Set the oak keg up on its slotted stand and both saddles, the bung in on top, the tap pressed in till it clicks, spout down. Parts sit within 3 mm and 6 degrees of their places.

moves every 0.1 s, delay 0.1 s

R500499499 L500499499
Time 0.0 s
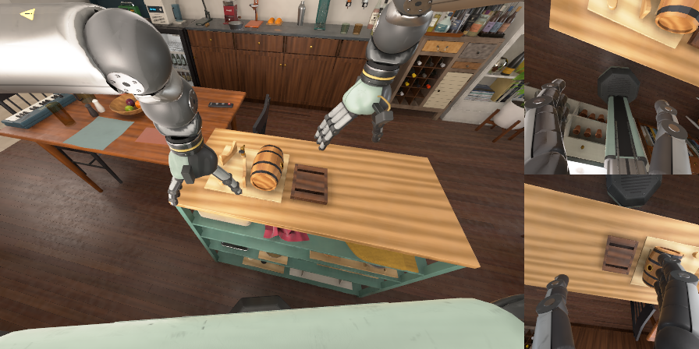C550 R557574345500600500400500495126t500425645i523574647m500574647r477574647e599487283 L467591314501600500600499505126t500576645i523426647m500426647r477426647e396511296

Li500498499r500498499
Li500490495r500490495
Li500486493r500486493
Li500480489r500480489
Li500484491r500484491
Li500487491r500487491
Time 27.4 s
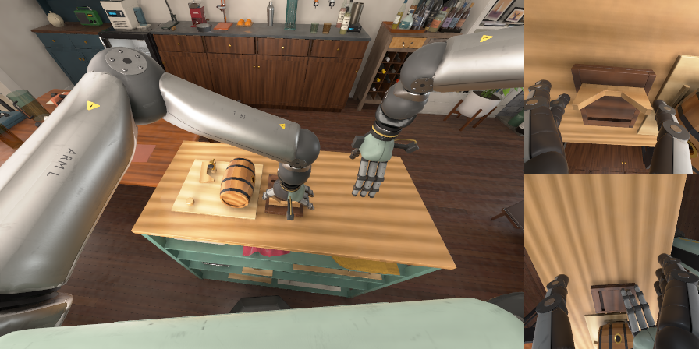C550 R574605342500600500489500401126t500425645i523574647m500574647r477574647e613501285 L521634335504597524401501511126t500574645i523406636m500428647r477406636e453529315

L499494498500499500500i500492494r500492494
L497477494500495500500t500501500i500496496r500494495
L494464492500490500500e496477494
L489461496500486500500e497471491
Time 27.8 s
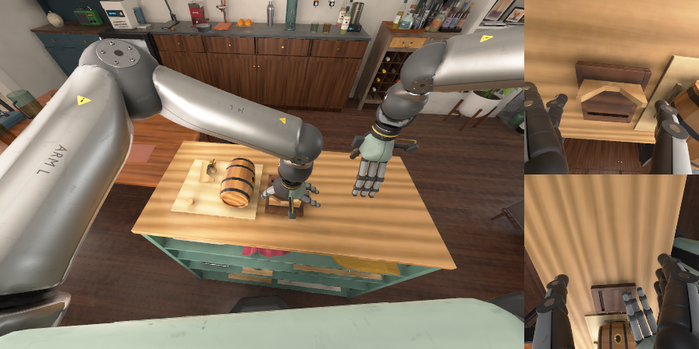C550 R574605342500600500489500401126t500425645i523574647m500574647r477574647e613501285 L520625333503597525400502504126t500576645i523400631m500426646r477398630e452523314

L484466502500483500500i500498498e496471490
L479472508500482500500i500498498e493477492
L475478512500482501500e492479492
L473481516500481501500e491481492
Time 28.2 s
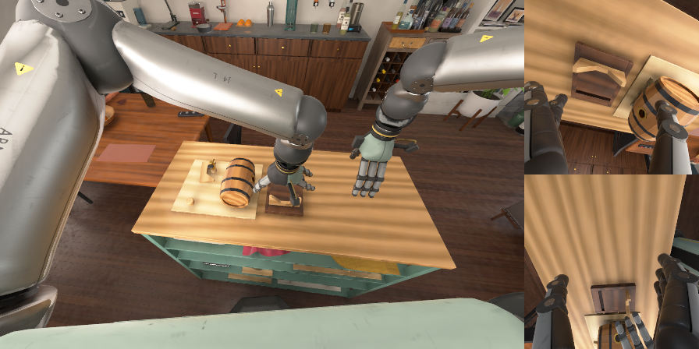C550 R574605342500600500488500401126t500425645i523574647m500574647r477574647e613501286 L512613336496597524402501478126t500576645i523402633m500426646r477398629e449512310

L472484517500481500500i500498498e489488495
L471488518501482500500e490491496
L470491519501482501500e493490495
L470493519500482501500e494494497
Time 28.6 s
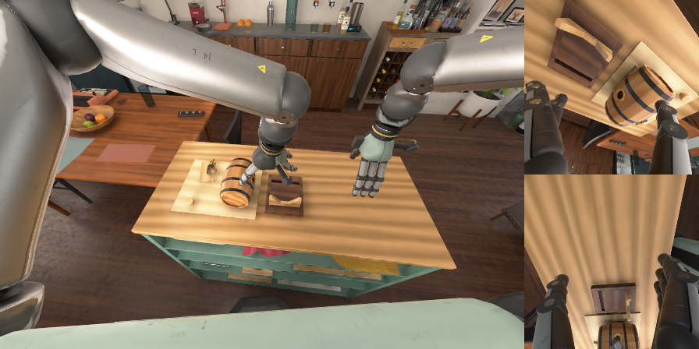C550 R574605342500600500489500401126t500425645i523574647m500574647r477574647e613501285 L500608345488597522412501452126t500576645i523404635m500426646r477398629e444506308

L470494520500482500500e491500500
L470496521501482500500
L470499520501482500500
L469501520500481501500
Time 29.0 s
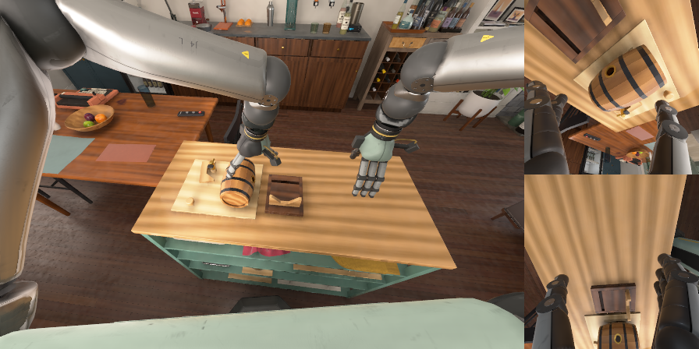C550 R574605342500600500488500401126t500425645i523574647m500574647r477574647e613501285 L487607354483597519429501430126t500576645i523404635m500426646r477398629e440507308

L470502520500481501500
L470504520500482500500
L471506520501483500500
L470508519501482501500
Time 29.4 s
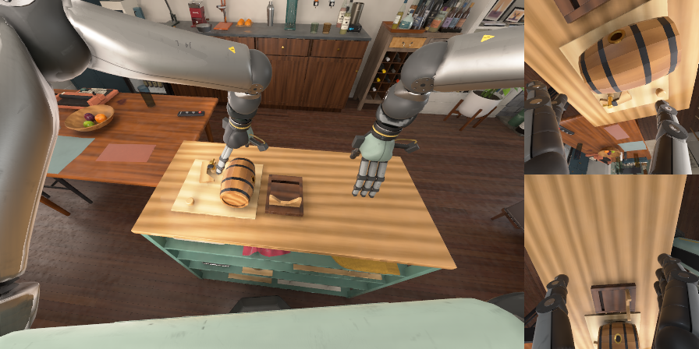C550 R575605342500600500489500401126t500425645i523574647m500574647r477574647e613501285 L474609363478597512451500413126t500576645i523404635m500426646r477398629e437512310

L471509518501482501500e503513506
L472512518501482500500e503515507
L473514517501482500500
L473518515500482500500
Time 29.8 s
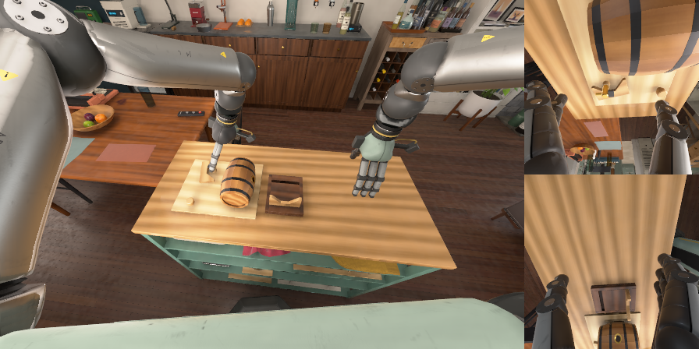C550 R575605342500600500489500401126t500425645i523574647m500574647r477574647e614501285 L462614372474596506476500403126t500576645i523404635m500426646r477398629e437518313

L474522513501482501500
L478525510501482501500
L482527507501484500500
L487528503501489500500
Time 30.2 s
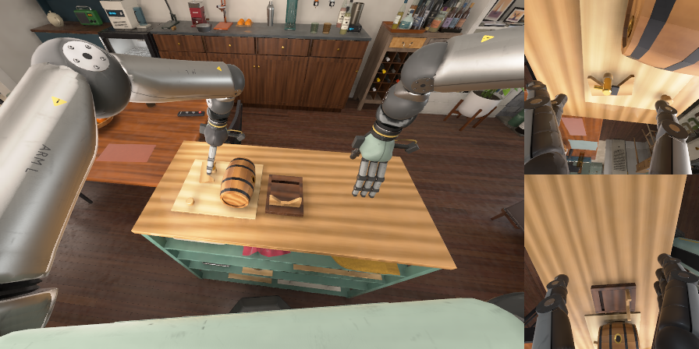C550 R575605341500600500489500401126t500425645i523574647m500574647r477574647e614501285 L453625377473596499503500400126t500576645i523404635m500426646r477398629e438529316

L490524499501493500500
L495513498
hold
hold
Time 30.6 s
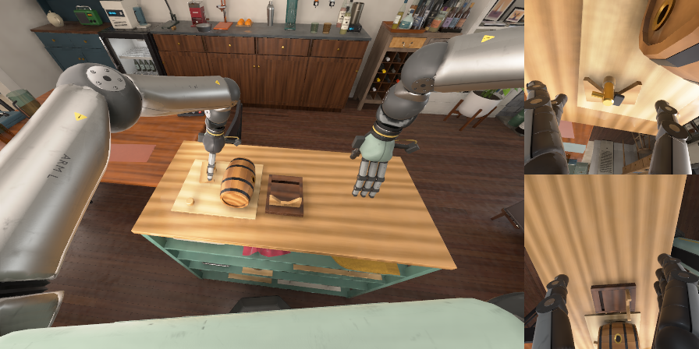C550 R575605341500600500489500401126t500425645i523574647m500574647r477574647e614501285 L451632377473596498509500400126t500576645i523404635m500426646r477398629e438534317

L499499498
hold
hold
L494513499
L491525499500500499500
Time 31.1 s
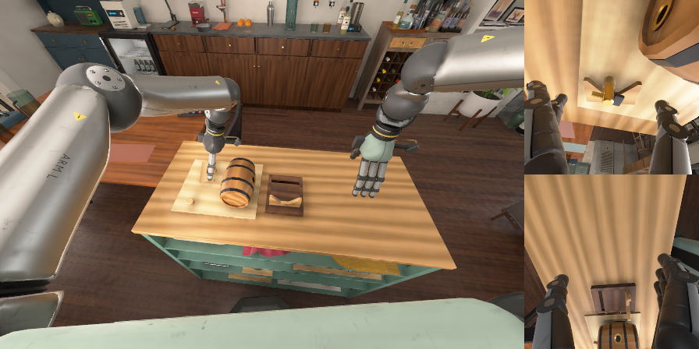C550 R575605341500600500489500401126t500425645i523574647m500574647r477574647e614501285 L450632377473596498509501400126t500576645i523404635m500426646r477398629e437535317

L490527498e499516502
L493520499
L496511499
hold
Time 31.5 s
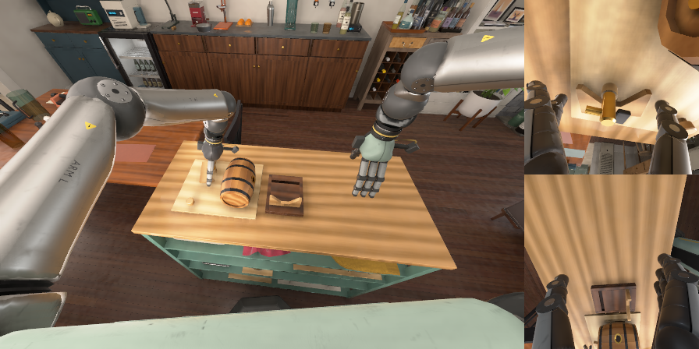C550 R575605341500600500489500401126t500425645i523574647m500574647r477574647e614501285 L447643377474596497509500400126t500576645i523404635m500426646r477398629e437540318

hold
L499499498
hold
hold
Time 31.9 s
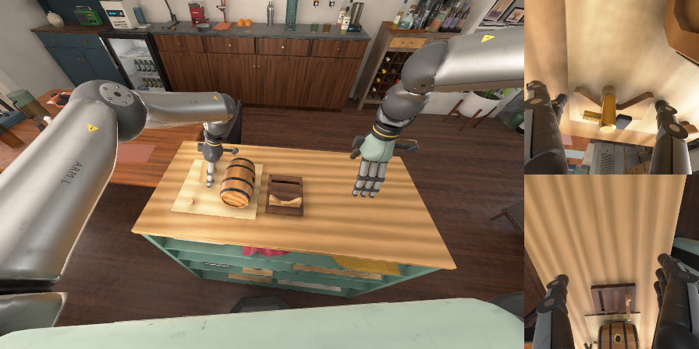C550 R575605341500600500488500401126t500425645i523574647m500574647r477574647e614501285 L447643377474596498509500400126t500576645i523404635m500426646r477398629e436540318

hold
L499499498501501499500t500496500i500493494m500504500
Lt500493500m500508500
L499500498t500490500m500510500
Lt500489500m500511500
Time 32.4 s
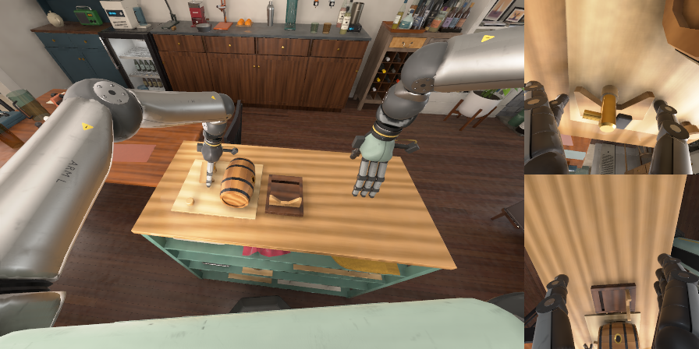C550 R575605341500600500489500401126t500425645i523574647m500574647r477574647e614501285 L447643377475597499508501400122t500572645i523400632m500432647r477398629e435540318

Lt500489500m500511500
Lt500490500m500505500
Lm500501500
Lt500498502i500500499m500509501r500501501
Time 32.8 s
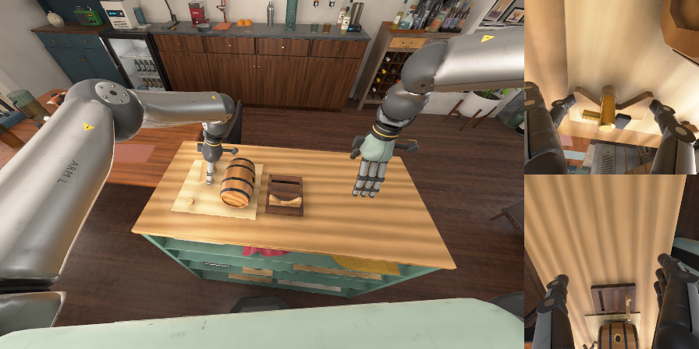C550 R575605342500600500489500401126t500425645i523574647m500574647r477574647e614501285 L447643377475597498508500400107t500565644i523399631m500440646r477398629e435540318

Lt500493504i500503502m500520502r500505504
L499499499t500489504i500506505m500527501r500506505
L499496498t500486503i500506505m500524501r500506505
L499492498t500482502i500505504m500524500r500506505
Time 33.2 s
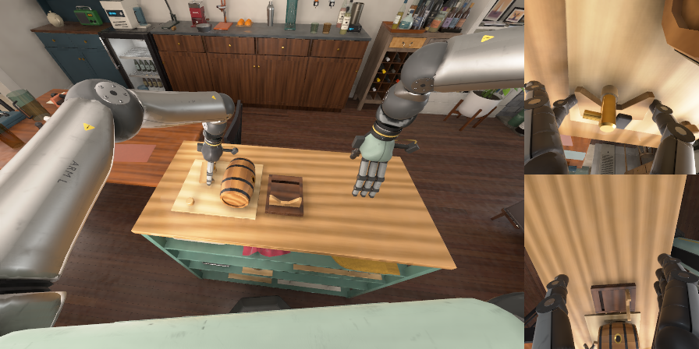C550 R575605341500600500489500401126t500425645i523574647m500574647r477574647e614501285 L447643377475597498508501400105t500566646i523405636m500444647r477402633e435540318

L499484498i500504503r500507505
L499477498r500507505
L499475498r500507504
L499477499i500502501m500525500r500507504
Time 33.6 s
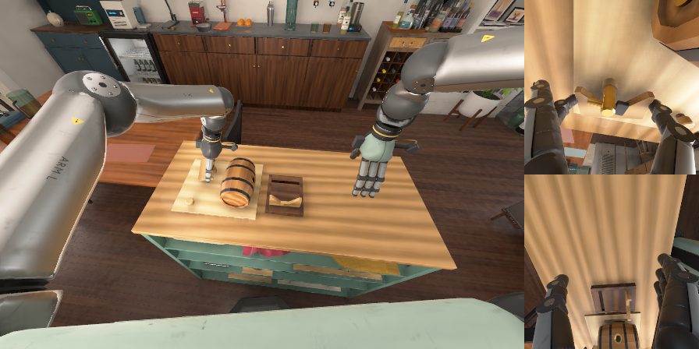C550 R575605341500600500489500401126t500425645i523574647m500574647r477574647e614501285 L447636377475597499508501400104t500565645i523410639m500443647r477409638e433534317

L499485499t500484502r500507504
Lr500507504
Li500503501r500507504
Lt500483502i500504502r500506503
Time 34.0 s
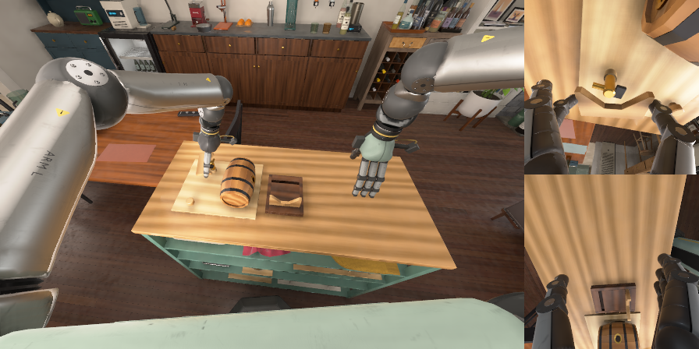C550 R575605341500600500488500401126t500425645i523574647m500574647r477574647e614501285 L447631377475597499508501400104t500565645i523412640m500443647r477417643e433532317

Li500505503
Lt500484502i500506503
L499499498500500499500
L497497497501500492500
